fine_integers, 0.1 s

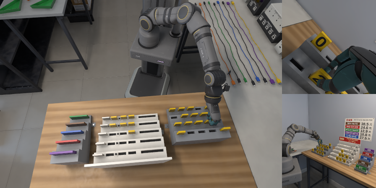R 528 426 933, 10 4 -99, 93 36 11, 9, tips 13 24 105, 13 54 106, 6 37 62. Base. Camera 822 185 1625, -43 -14 -89, -29 96 -1
52751,42589,93268,17361,25387,1420,892,1317,2386,10473,1319,5423,10555,568,3653,6217,0,0,0

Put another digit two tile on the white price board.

52758,42581,93262,17364,25385,1417,401,1317,2886,10473,1320,4923,10555,566,3665,6220,4,15,0
